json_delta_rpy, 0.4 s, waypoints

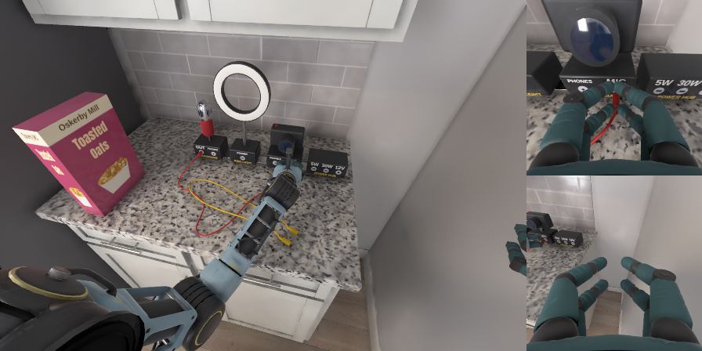R 496 -284 222, 89 31 -32, 35 -93 7, 18, tips 19 -17 131, 19 17 131, -19 17 131, -19 -17 131. L 679 199 60, 90 21 -39, 22 -97 0, 0, tips 18 5 131, 19 -7 132, -19 -6 131, -19 12 131. Base. Camera 126 34 554, 66 32 -68, 43 -90 0

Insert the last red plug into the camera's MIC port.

{"right": {"position": {"x": 0.9, "y": 0.4, "z": -0.3}, "rotation": {"roll": -0.1, "pitch": 0.1, "yaw": 0.0}, "thumb": {"thumb_x": 0.0, "thumb_y": -0.1, "thumb_z": 0.3}, "index": {"index_x": 0.0, "index_y": 0.4, "index_z": 0.1}, "middle": {"middle_x": 0.0, "middle_y": 0.4, "middle_z": 0.1}, "ring": {"ring_x": 0.0, "ring_y": -0.4, "ring_z": 0.1}}, "left": {"position": {"x": 10.9, "y": 2.8, "z": -1.2}, "rotation": {"roll": 0.2, "pitch": 0.5, "yaw": -0.3}, "thumb": {"thumb_x": 0.0, "thumb_y": -3.8, "thumb_z": -1.8}, "index": {"index_x": 0.0, "index_y": 6.5, "index_z": -2.7}, "middle": {"middle_x": 0.0, "middle_y": 4.5, "middle_z": -2.1}, "ring": {"ring_x": 0.0, "ring_y": -6.8, "ring_z": -1.6}}, "base": {"forward": 0.1, "left": 0.0, "turn_left": 0.0}}
